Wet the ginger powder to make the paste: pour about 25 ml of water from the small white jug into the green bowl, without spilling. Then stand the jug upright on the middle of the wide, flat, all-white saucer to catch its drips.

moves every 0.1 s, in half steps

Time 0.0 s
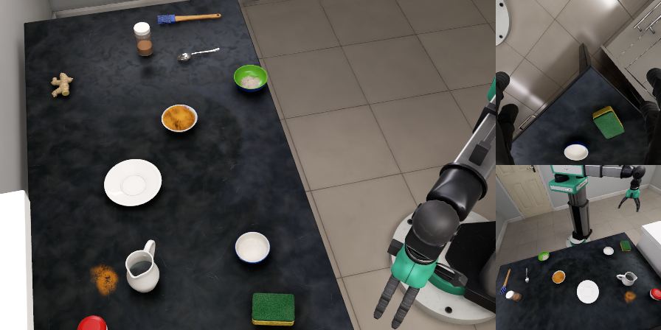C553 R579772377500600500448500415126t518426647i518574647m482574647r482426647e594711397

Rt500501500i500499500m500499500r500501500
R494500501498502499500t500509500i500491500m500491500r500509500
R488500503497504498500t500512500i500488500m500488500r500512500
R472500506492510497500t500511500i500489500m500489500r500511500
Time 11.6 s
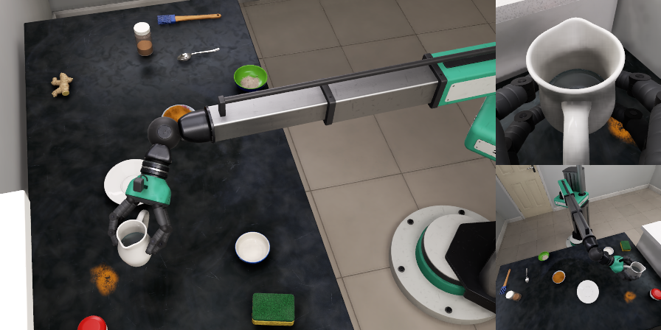C553 R443785407478550416403500526057t519463646i518536646m482537646r482462646e481755465

hold
hold
hold
hold
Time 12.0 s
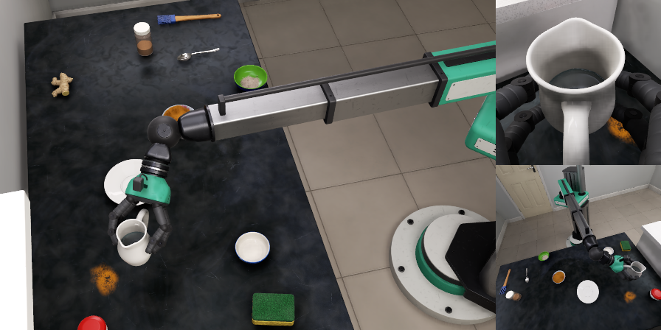C553 R443785407478550416403500526057t519463646i518536646m482537646r482462646e481754465

R505498509500502500500
R510500520501504498500
R519502538501506498500
R525504552503508500500
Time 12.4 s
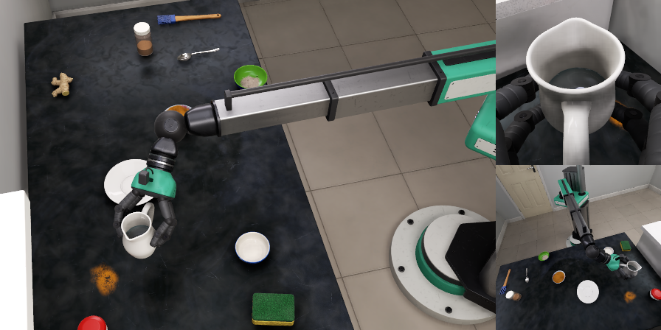C553 R446785413475551418404500529057t519463646i518536646m482537646r482462646e485754469

R536504571503512500500
R542506586504516498500
R546506594504516498500
R547508592506516499500
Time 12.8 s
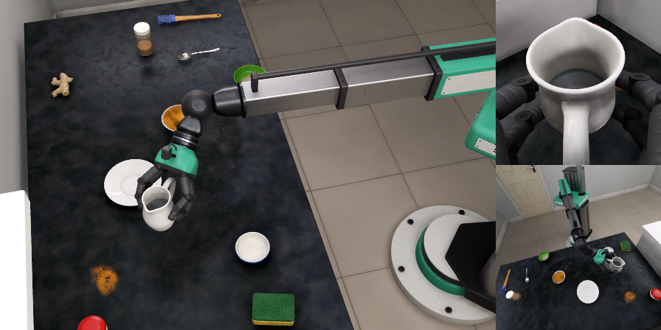C553 R455787432466553422408500540057t519463646i518536646m482537646r482462646e499754483

R546508594507516498500
R547508592505516496500
R546508594504518498500
R548510595504518498500
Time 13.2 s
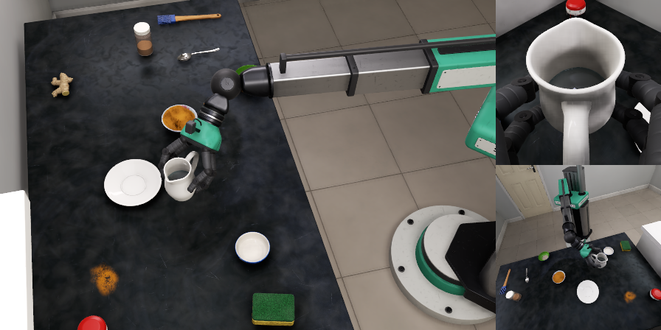C553 R466789453457557430415500552057t519463646i518536646m482537646r482462646e515753498

R548510595504516498500
R547510592505516496500
R547510592505516496500
R546510594505518496500
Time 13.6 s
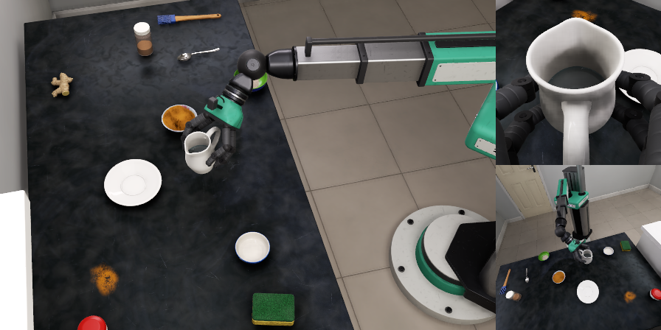C553 R476791475450560438422500562057t519463646i518536646m482537646r482462646e530754513

R547510592505518496500
R547510592505516496500
R547510592504516495500
R547512592505516494500
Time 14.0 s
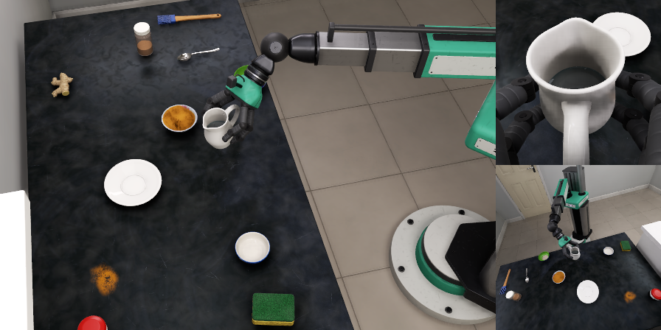C553 R487793496445564447431500572057t519463646i518536646m482537646r482462646e544754526

R547512592506518495500
R547512592506518495500
R549510591505518494500
R547512592505518494500
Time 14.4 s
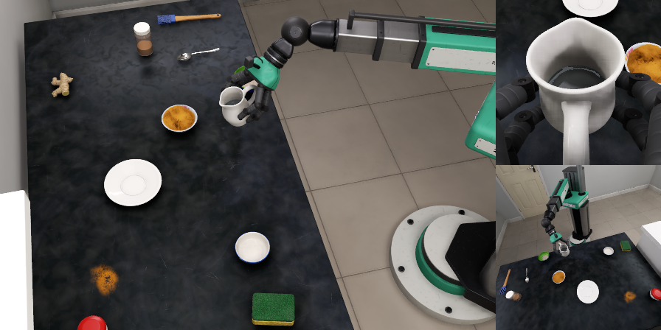C553 R497796517441568457441500581057t519463646i518536646m482537646r482462646e557754539

R547512592505516494500
R547512592505516494500
R547514592506518492500
R547514590505518491500
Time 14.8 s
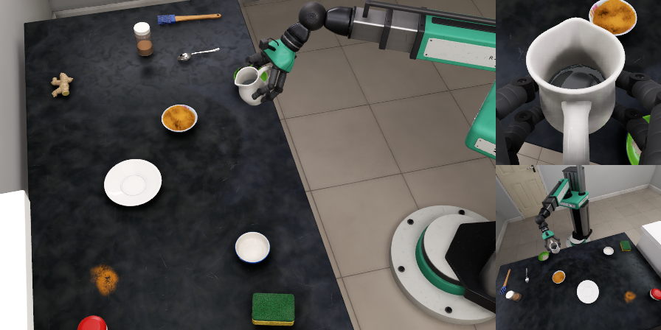C553 R508799538440573467452500588057t519463646i518536646m482537646r482462646e568754551

R547516590506518489500i501457484m501457484r501543484
R547516590506518489500
R547516590506516489500
R547518590505516486500i501457484m501457485r501543485
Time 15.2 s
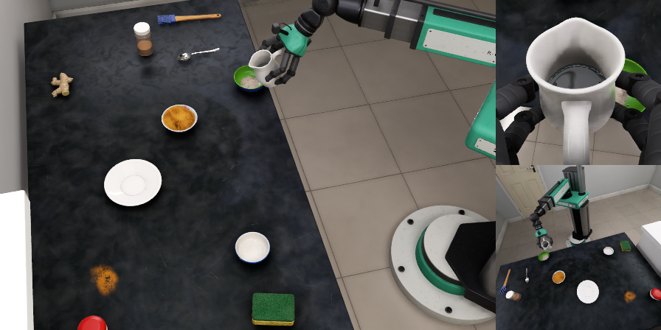C553 R519802559443579478464500593057t519463646i518536646m482537646r482462646e577754562

R545522588506516482500
R542526580509516479500i501457484m501457485r501543485
R528530555511512473500i501457484m501457484r501543484
R516532528511506466500i501457484m501457484r501543484
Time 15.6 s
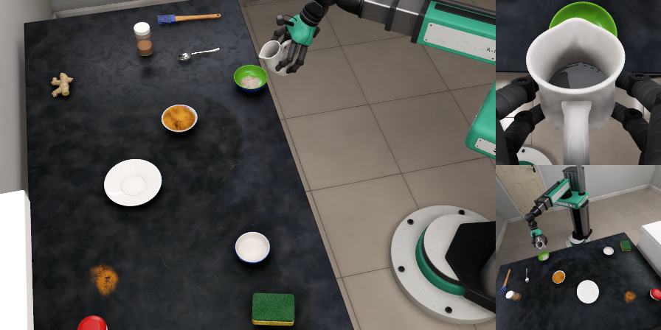C553 R527809574456589488474500596057t519463646i518536646m482537646r482462646e578754571

R507530511511502463500i501457485m501457485r501543485
R502526501510500465500i501457485m501457485r501543485
R500520497510500467500t500532490i500455483m500455483r500545483
R498514499508500471500
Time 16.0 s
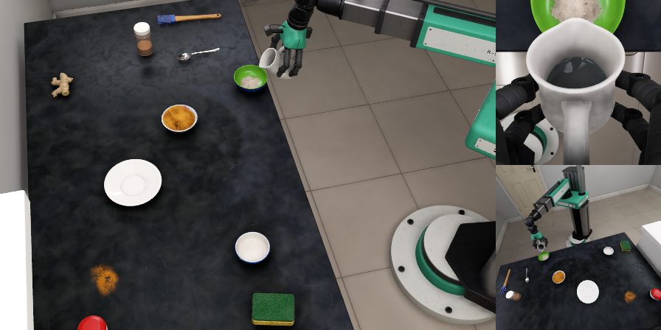C553 R528814575481598496474499597057t519463646i518536646m482536646r482462646e565754569

R498508499507500475500
R496506499507500478500
R497502498505500481500
R498502499504500485500
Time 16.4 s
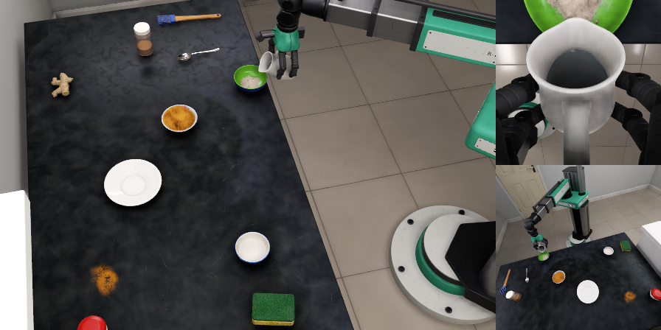C553 R528815575497600500474499597057t519463646i518536646m482536646r482462646e554754567

R498500499504500485500
R497498498503500487500
R496498499504500488500
R498498499503500490500
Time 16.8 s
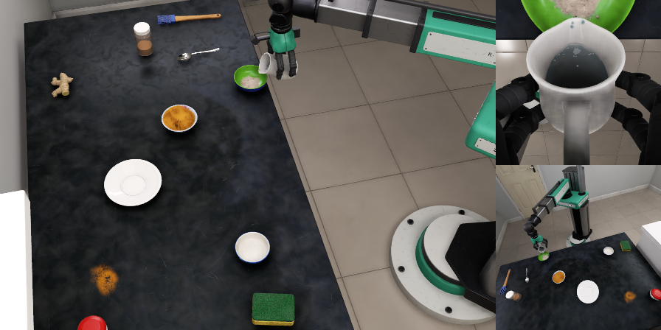C553 R528815574507600503474499597057t519463646i518536646m482536646r482462646e548754566

R497500500503500490500
R497498500503500490500
R498496499503500490500
R498496499502500491500
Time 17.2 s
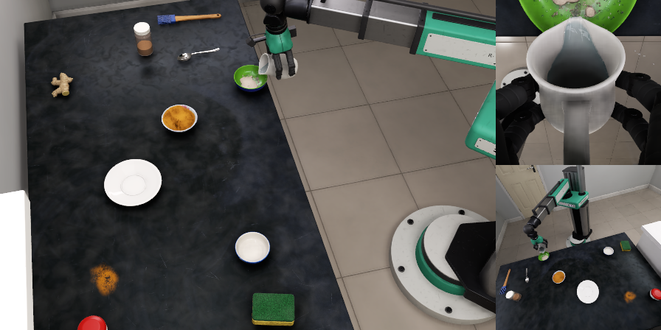C553 R528814574515599505474499597057t519463646i518536646m482536646r482462646e543754565

R498498499501500493500
hold
hold
R500500500
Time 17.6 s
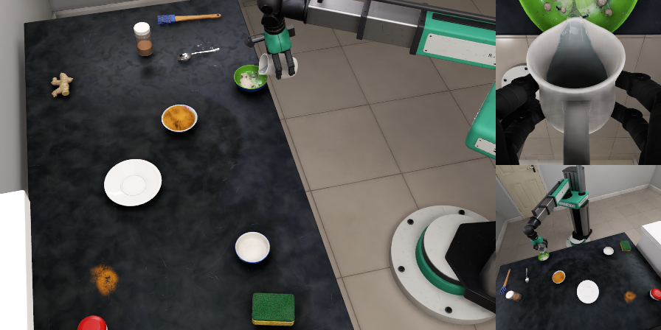C553 R527814574517598505474500597057t519463646i518536646m482536646r482462646e541754564

hold
hold
hold
hold
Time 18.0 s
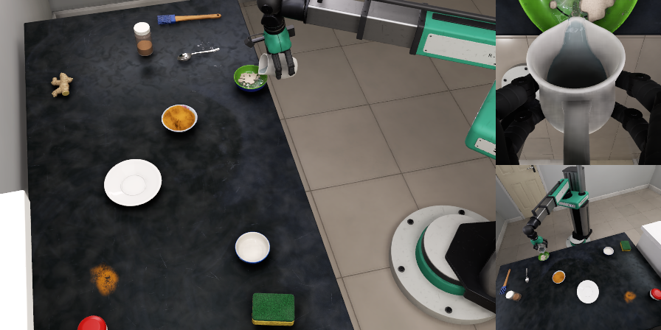C553 R527814574517598505474500597057t519463646i518536646m482536646r482462646e541754564

R500502500500500503500
R502502501498500509500
R504504501495500516500
R506504502493500525500
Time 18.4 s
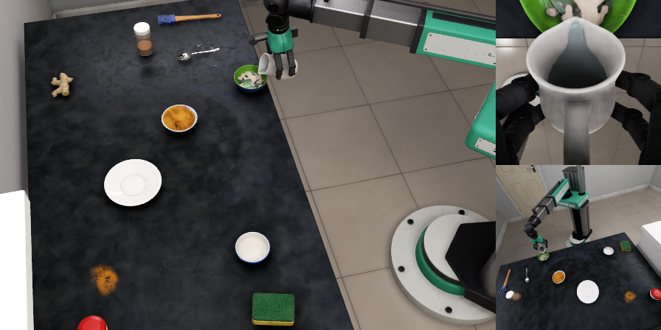C553 R528815574508600503474499597057t519463646i518536646m482536646r482462646e545754565

R509502502491500531500
R509498502490500535500
R504492501489500537500
R502486501490500535500
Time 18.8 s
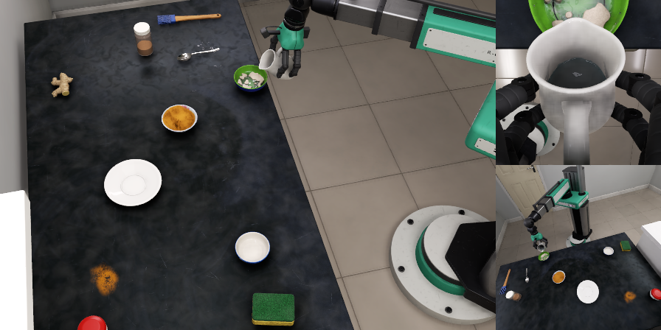C553 R528814575481598495474500597057t519463646i518536646m482536646r482462646e561754569

R502482501492500537500
R501476498491500538500
R495470494489500537500
R484466485490500535500
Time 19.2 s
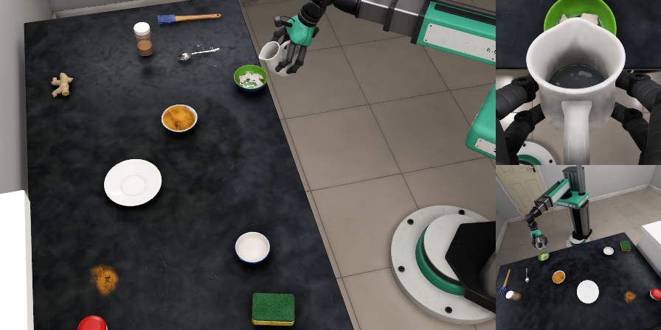C553 R526808573454588488474500597057t519463646i518536646m482537646r482462646e576754571

R461466462491500531500
R441470439493500525500
R430474428494500521500
R429476425495502519500
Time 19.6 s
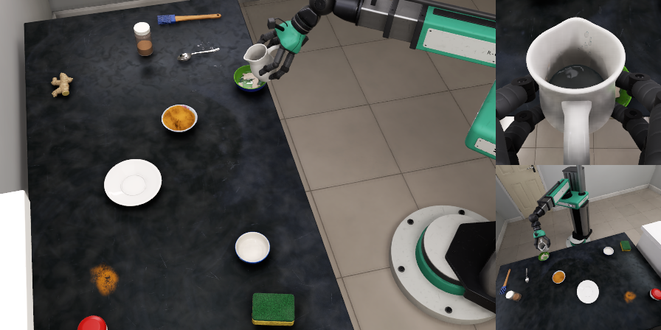C553 R512801560438577484475500597057t519463646i518536646m482537646r482462646e575754563

R429478425496502515500
R429480422496500512500
R428482424496500512500
R428482424496502512500
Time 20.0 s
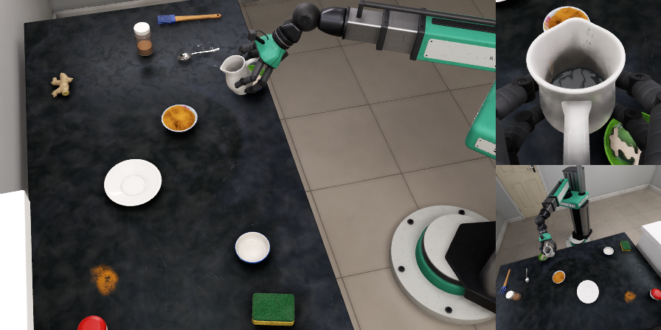C553 R496797543431570483476500597057t519463646i518536646m482537646r482462646e564754550

R428484424497502510500
R428484424497500510500
R429484422497500510500
R429484422497502510500
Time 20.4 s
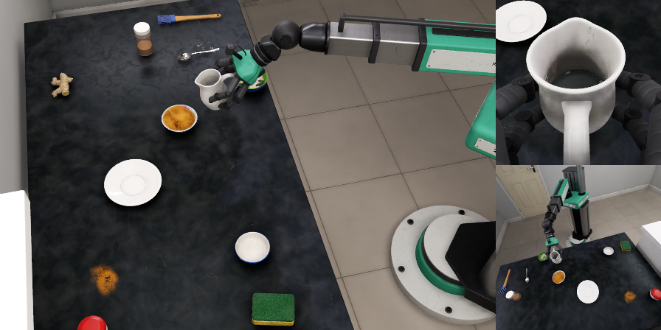C553 R479794525426565482477500597057t519463646i518536646m482537646r482462646e551754536

R428484424498502509500
R429486425498500509500
R429486422497500508500
R429486422497500508500
